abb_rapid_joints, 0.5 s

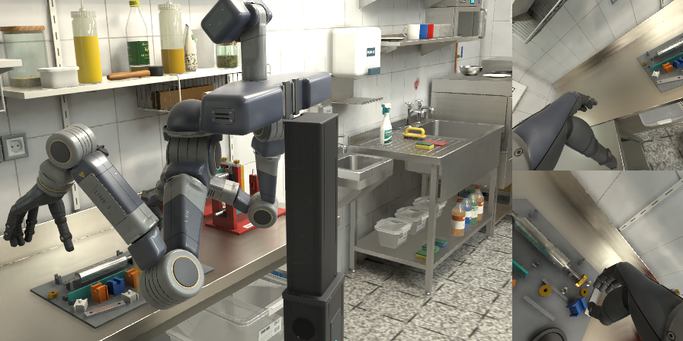R joints 31 18 -52 101 -10 -83 29, 500 -171 132, -1 -12 -99, 99 -16 1, 29, tips 15 27 123, 21 71 125, 4 71 125, -12 74 122, -28 76 109. L joints 107 57 -41 115 79 -108 -11, 282 459 363, 0 0 -100, -100 0 0, 96, tips 15 12 123, 21 -106 124, 4 -106 125, -13 -107 122, -28 -104 102. Torso joints 784. Base. Camera -541 1184 768, 42 -87 -26, -90 -43 -3
T_ROB_R: MoveAbsJ [30.9,18.4,-52.2,100.6,-9.9,-82.8,29.1], vmax, fine, tool0;
T_ROB_R: g_MoveTo 28.7;
T_ROB_R: Set_thumb [15.5,27.3,123.1];
T_ROB_R: Set_index [20.9,70.8,124.9];
T_ROB_R: Set_middle [4.0,71.2,124.9];
T_ROB_R: Set_ring [-12.4,74.3,122.0];
T_ROB_R: Set_little [-27.6,75.8,109.2];
T_ROB_L: MoveAbsJ [106.6,57.3,-41.0,115.5,79.5,-107.7,-10.6], vmax, fine, tool0;
T_ROB_L: g_MoveTo 96.0;
T_ROB_L: Set_thumb [15.1,12.0,123.1];
T_ROB_L: Set_index [21.1,-105.7,124.2];
T_ROB_L: Set_middle [4.0,-106.2,125.3];
T_ROB_L: Set_ring [-12.5,-106.9,121.5];
T_ROB_L: Set_little [-28.1,-104.4,102.2];
Set_torso [784.5];
Set_base [0.0,0.0,0.0];

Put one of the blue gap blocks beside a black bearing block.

T_ROB_R: MoveAbsJ [7.0,31.2,-54.0,86.7,-8.6,-90.1,49.8], vmax, fine, tool0;
T_ROB_R: g_MoveTo 37.7;
T_ROB_R: Set_thumb [15.1,20.0,124.1];
T_ROB_R: Set_index [20.9,72.8,125.3];
T_ROB_R: Set_middle [4.0,72.9,125.4];
T_ROB_R: Set_ring [-12.4,74.2,121.9];
T_ROB_R: Set_little [-27.7,76.2,109.1];
T_ROB_L: MoveAbsJ [106.7,57.2,-41.1,115.5,79.5,-107.7,-10.7], vmax, fine, tool0;
Set_base [0.0,-0.1,0.0];
